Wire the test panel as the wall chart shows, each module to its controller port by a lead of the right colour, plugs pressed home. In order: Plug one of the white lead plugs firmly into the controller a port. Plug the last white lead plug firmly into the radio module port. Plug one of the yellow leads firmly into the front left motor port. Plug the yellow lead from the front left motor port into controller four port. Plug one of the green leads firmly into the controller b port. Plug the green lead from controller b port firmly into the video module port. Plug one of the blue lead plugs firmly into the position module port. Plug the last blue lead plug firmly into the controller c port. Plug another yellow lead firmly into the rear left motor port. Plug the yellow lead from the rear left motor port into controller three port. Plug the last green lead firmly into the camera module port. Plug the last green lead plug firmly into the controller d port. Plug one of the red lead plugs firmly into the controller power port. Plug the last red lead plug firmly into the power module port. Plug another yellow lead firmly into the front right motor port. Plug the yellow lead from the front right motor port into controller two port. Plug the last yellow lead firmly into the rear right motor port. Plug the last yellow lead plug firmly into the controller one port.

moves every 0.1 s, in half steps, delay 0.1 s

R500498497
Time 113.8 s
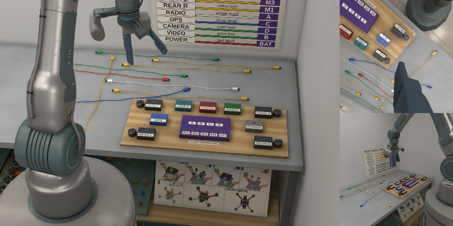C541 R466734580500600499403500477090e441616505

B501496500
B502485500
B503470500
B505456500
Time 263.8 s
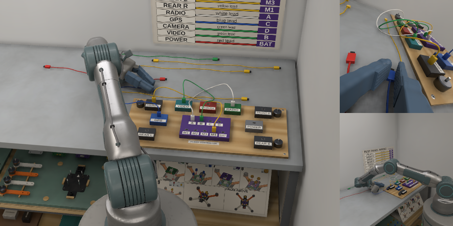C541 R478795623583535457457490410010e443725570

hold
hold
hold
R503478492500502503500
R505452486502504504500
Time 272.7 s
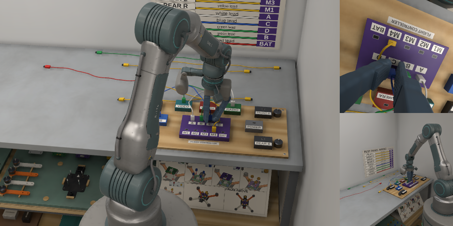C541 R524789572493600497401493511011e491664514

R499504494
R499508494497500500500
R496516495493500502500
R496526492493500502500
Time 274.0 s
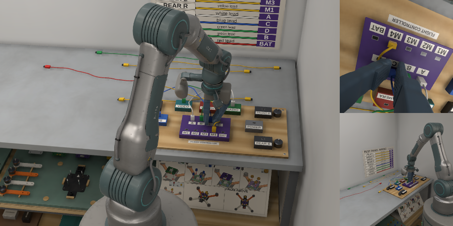C541 R524791572494600503401494510011e490662511

hold
hold
R500496497
R498490499
R498476499
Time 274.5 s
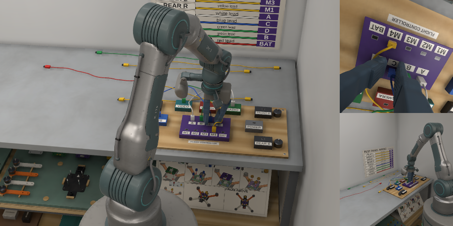C541 R524791572494600503401493510019e490662511

R497460498
R498444496
R500432497
R498428499
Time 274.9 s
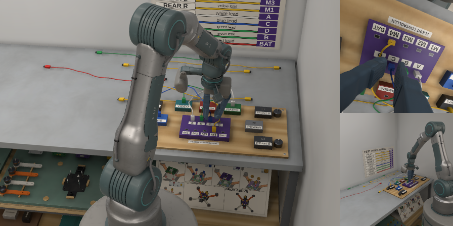C541 R524784572494600503401494510019e488660507

R498432499
R498442499
R500454497
R498474496
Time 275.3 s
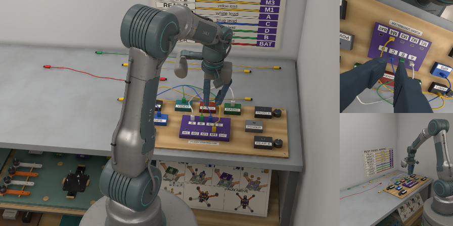C541 R524770572494600503401494510019e484658501

hold
R498498499
hold
hold
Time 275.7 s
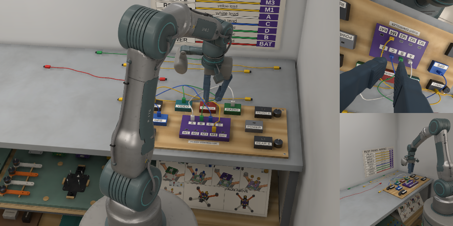C541 R524767572494600503401493510019e483657500

hold
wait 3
B501503500
B506513500
B512527500
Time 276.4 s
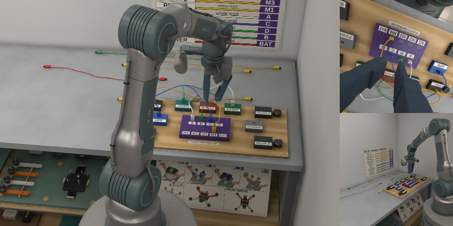C541 R524767572493600503401493510019e482657500

B517540500
R494496498 B521548500
B523552500
B523553500
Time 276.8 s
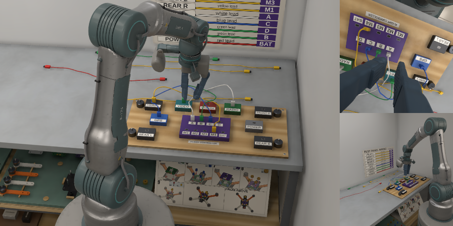C541 R504766575494600503401493510019e466657503

B521549500
B517540500
B512528500
B506514500
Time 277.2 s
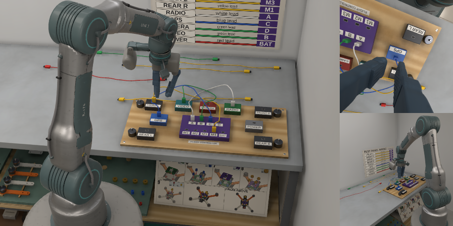C541 R483766579494600503401494510019e444657507

hold
hold
hold
hold
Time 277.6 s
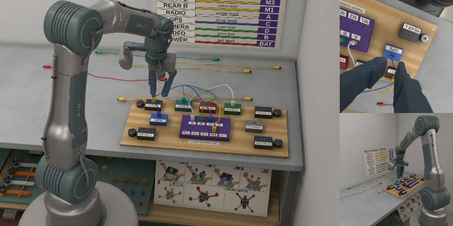C541 R482767579494600503401493510019e440657507

hold
hold
R499476502
R498456509500496500500
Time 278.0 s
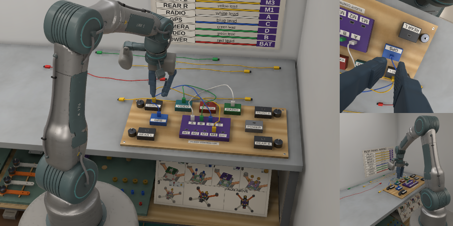C541 R481766579494600503401493510019e440657507

R491450536500480500500
R480462566500462500500
R466486577499452504500
R453506572498448509500
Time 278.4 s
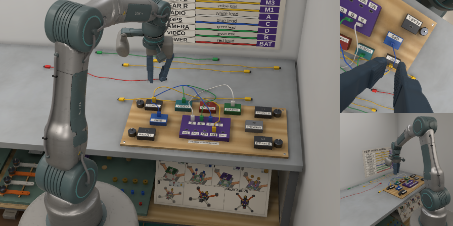C541 R479757590493600501401493491019e440658510

R445520563496446512500
R441528555495446514500
R440538550494448515500
R439544541492448514500
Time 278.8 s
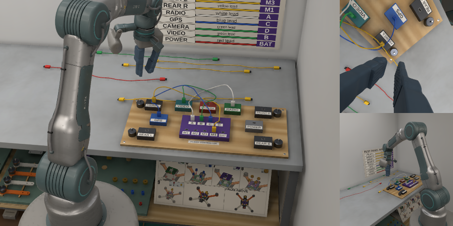C541 R467763603485599493413484454019e442663524

R439552534490448513500
R441556528489448512500
R446562519487448510500
R450568510487452510500
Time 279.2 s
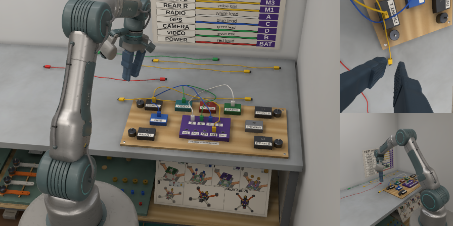C541 R455775611482596478439471426019e442672540

R461568495487458508500
R475564483489466504500
R486554485495480504500
R496540492
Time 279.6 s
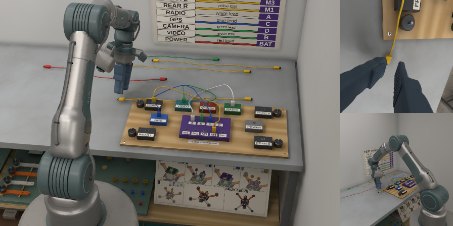C541 R448789610485592464464461415019e439681552

R498522499
hold
hold
hold
R503502500501500498496
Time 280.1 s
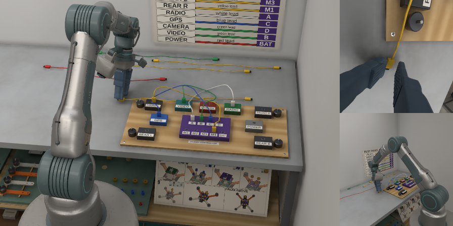C541 R447794610485592464465461415019e440684554

R507508500
R506512499
R501512498
R497508498
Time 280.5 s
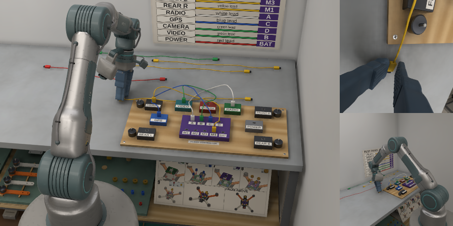C541 R449796610486592464465461415015e440685555

R498506499500502500494
R500506500
R500506500500500500497
hold
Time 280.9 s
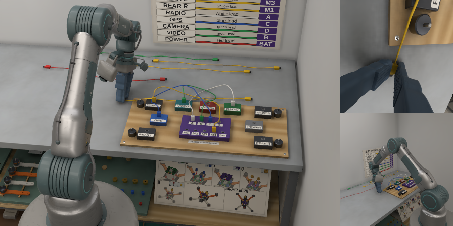C541 R449798610485592464465461415009e441686556

hold
hold
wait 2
R495502506
R489502512
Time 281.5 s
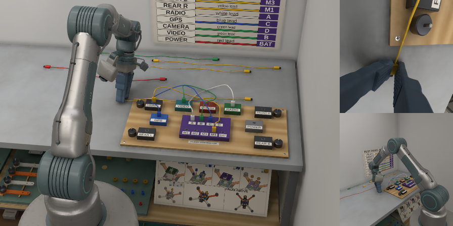C541 R449798610485592464465461415008e441686556

R484502515501498498500
R480502517
R477502520502498501500
R476502522502498501500
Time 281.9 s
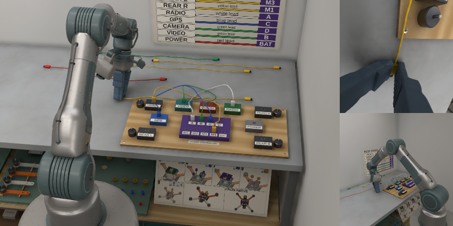C541 R446798614486592463466461415008e439688558

R476502522
R475502523500498500500
R475504523500496500505
R501498496500500500500
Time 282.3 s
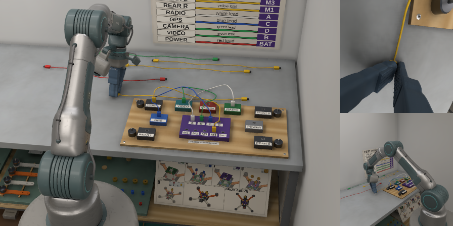C541 R441798620487592463467461414002e437691561

hold
hold
hold
hold
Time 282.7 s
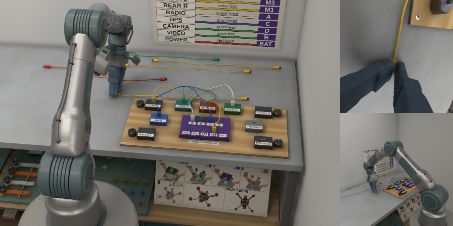C541 R442797619486592463467461414006e437691561

hold
R501500496
R500500503
R502500511500498500500
R501500518500496500500
R502500521500496500500
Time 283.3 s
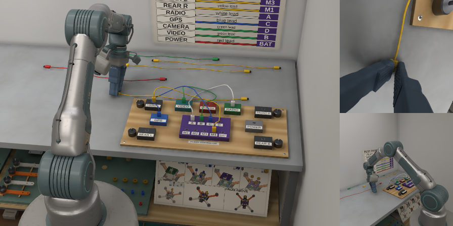C541 R442797620486592463468461414007e437692562

R502498524500496500500
R502498524500496500500
R502498524501496498500
R501498518
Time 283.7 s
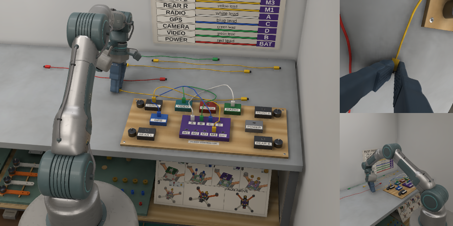C541 R443798626487592463470461413007e437696565

R500494507500498500500
R498490499500498500511
R499480494
R498472496500500500522
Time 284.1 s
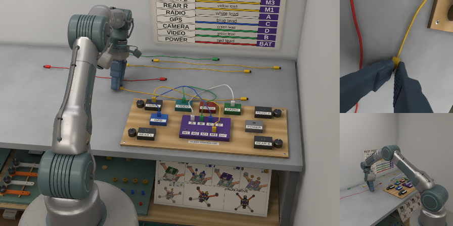C541 R443797628488592462472461413007e437698567

R498462496
R498458499
R500470497
R498488499
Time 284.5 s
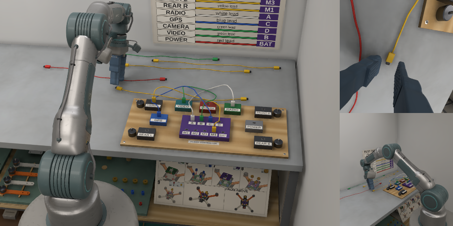C541 R443790628488592462472461413029e437695565

hold
hold
hold
R498486496500516500500
